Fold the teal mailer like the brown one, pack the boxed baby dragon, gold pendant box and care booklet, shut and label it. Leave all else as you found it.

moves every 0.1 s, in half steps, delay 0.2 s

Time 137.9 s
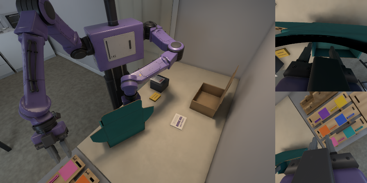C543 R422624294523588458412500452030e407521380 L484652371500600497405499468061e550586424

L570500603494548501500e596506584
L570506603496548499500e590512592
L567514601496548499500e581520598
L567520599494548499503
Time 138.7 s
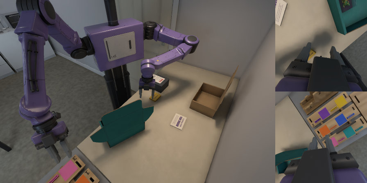C543 R422624294523588458412500452030e407521380 L506655403495599490402497521068e578590455

L561548594494548499500e533512640
L556552588494548499500
L546566571494548499500
L533576552494546499500
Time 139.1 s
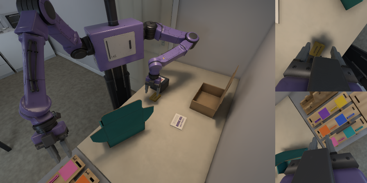C543 R422624294523588458412500452030e407521380 L516663417492599487412498547072e584592477

L518562531496534501500
hold
hold
hold
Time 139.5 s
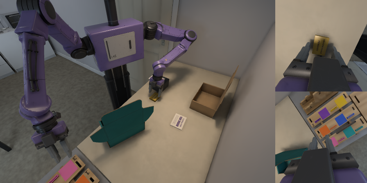C543 R422624294523588458412500452030e407521380 L520673424489598487423500564072e584593487

hold
hold
L500520502500502500500
L501538504500504500500
L501544504
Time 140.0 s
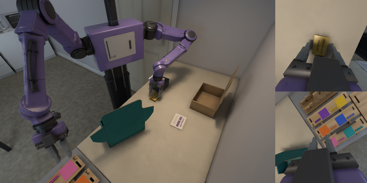C543 R422624294523588458412500452030e407521380 L520673424489598487424500565072e584593487

L500536502
L500522502
Le497510503
hold
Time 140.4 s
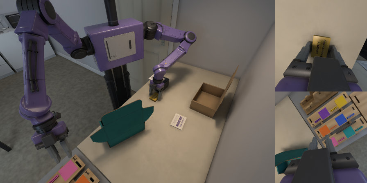C543 R422624294523588458412500452030e407521380 L520680425488598487425500566072e584596486

L500500500500500500496
hold
L500500500500500500496
hold
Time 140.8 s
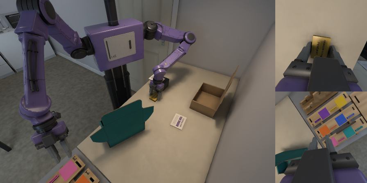C543 R422624294523588458412500452030e407521380 L520680425488598487425500566068e583596486

L500500500500500500496
hold
L500500500500500500496
hold
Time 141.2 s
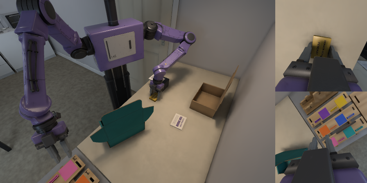C543 R422624294523588458412500452030e407521380 L520680425488598487425500566060e583596486

L500500500500500500496
hold
L500498500
L500488500500500500506
L500474500
L500452500
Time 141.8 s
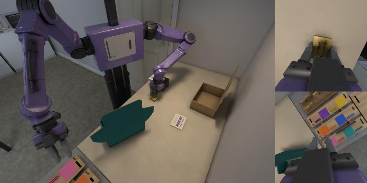C543 R422624294523588458412500452030e407521380 L520680425488598487425500566055e583596486

L500438500
L500448500
hold
hold
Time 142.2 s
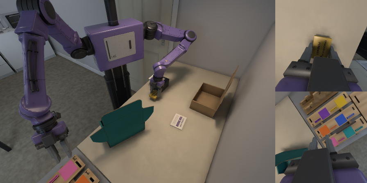C543 R422624294523588458412500452030e407521380 L520673425488598487425500566055e584594487

L500496500
hold
hold
L473484472500504500500
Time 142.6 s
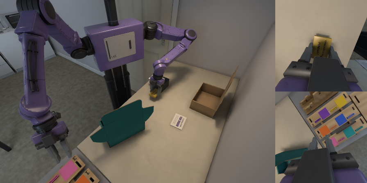C543 R422624294523588458412500452030e407521380 L520670425488598487425500566055e584592488

L445468443500508500500e491518412
L423456418500512500500e482518373
L414452407500514500500e472514363
L412450406498514500500e461504361
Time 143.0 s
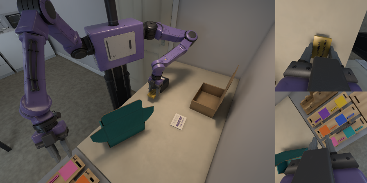C543 R423624294523588458412500452030e407521380 L514667418488599488427500568055e583594477

L410450408498514500500e452498366
L410452408498514500500e443494372
L410456408498514500500e436488379
L409462404500514500500e428492388
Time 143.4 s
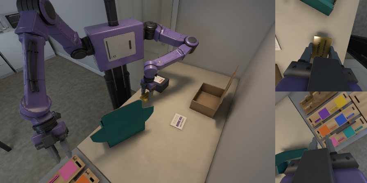C543 R422624294523588458412500452030e408521380 L500659403487599489433500574055e577594454

L408468405500514500500e420494396
L407474403500516500500e413496403
L407480403498516500500e407498413
L407488403498514500500e401502421
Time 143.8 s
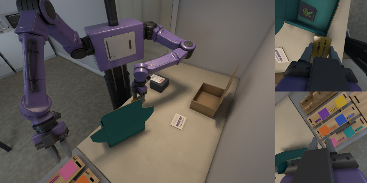C543 R422624294523588458412500452030e407521380 L485653387487599490439500579055e564593436

L409494400498514500500e395506430
L407500401499514502500e389508438
L407502401499514502500e380510446
L407502401498514500500e372506454
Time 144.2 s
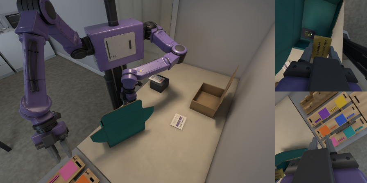C543 R422624294523588458412500452030e408521380 L470652371486599492446499584055e547593424

L412502408496512501500e370504461
L439502434496510501500
L467502463
L490502486498502500500
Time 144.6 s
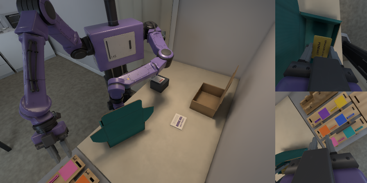C543 R422624294523588458412500452030e407521380 L455652356485599493452499588055e526594417

hold
hold
L502500500
L501526498
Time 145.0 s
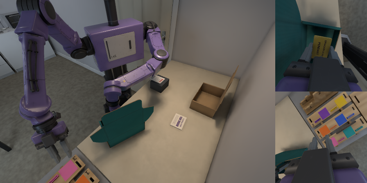C543 R423624294523588458412500452030e407521380 L454652355484598492453500588055e524594416

L504570493
L506612492e474552512
L506636490e465562517
L504626493e463558517
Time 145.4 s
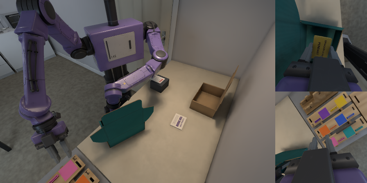C543 R422624294523588458412500452030e407521380 L454658354485599492453499588055e523595417

L503594495
L501556498
L502528500
L500512502500500500510
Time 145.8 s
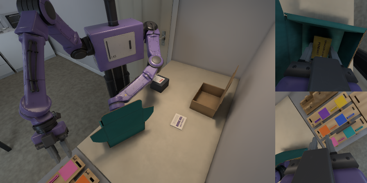C543 R422624294523588458412500452030e407521380 L455678353485598492453499588055e517605419

hold
hold
hold
hold
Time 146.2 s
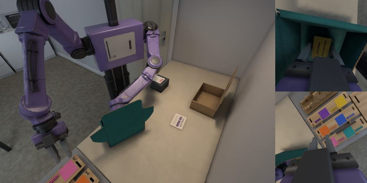C543 R422624294523588458412500452030e407521380 L455679353485599492453499588065e516605420

hold
L499456502
L497412505e533466490
L497376507e542450486
L501370512500500500503e544446487
L523386529500496500500e567452495
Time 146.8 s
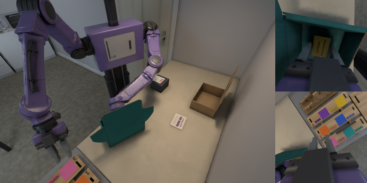C543 R422624294523588458412500452030e407521380 L455671353484598492453500588065e520601418

L549412550500492500500e594464508
L576444570500488500500e619476525
L594470583500486500504e629486541
L606486590500484500500e630490554
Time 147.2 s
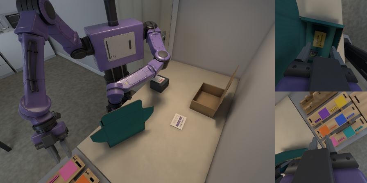C543 R422624294523588458412500452030e407521380 L459654358485598491451500587068e533594419

L608494592502484500500e624496565
L608498592502484501500
L610498589502484501505
L614502582502484501500e607494594
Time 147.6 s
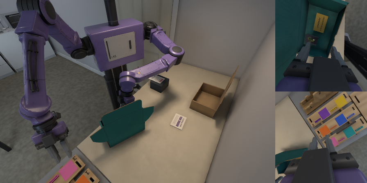C543 R422624294523588458412500452030e407521380 L475651372485598489443501582072e554593428

L621506568502482500500e595496599
L628514548500482500500e584500603
L634520526500480500505e571500600
L634528501500482500500e554504588
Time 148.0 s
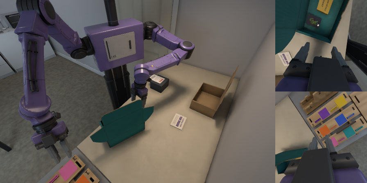C543 R422624294523588458412500452030e407521380 L493651384485598487436500577077e570592444

L633534479500482500500e537506569
L628538459500482500500e521508546
L624540450500482500505e511510530
L622540444500484500500e504512518
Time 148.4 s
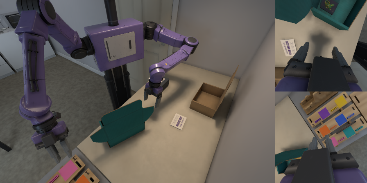C543 R422624294523588458412500452030e407521380 L515655384486598485428500570082e578593456

L622540442500484500500e500512508
L622540442500484500500e496514501
L618544443498482500503e492516494
L602562451498482500500e487524489
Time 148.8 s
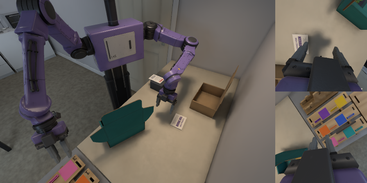C543 R422624294523588458412500452030e407521380 L535662375487598485422499563087e578595458

L579578461498482500500e482532484
L550566476
L524540488
hold
